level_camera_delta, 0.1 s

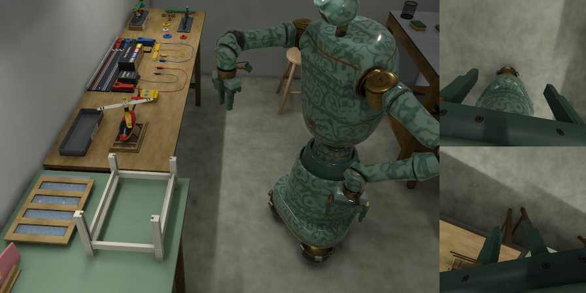R 40 790 1168, 1 100 0, 60 -1 -80, 38. L 487 1102 912, 1 100 0, -97 1 24, 110. Base. Camera 1768, 1 65 76, 100 -2 0

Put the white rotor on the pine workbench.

R500500500 L500500500 B513498495
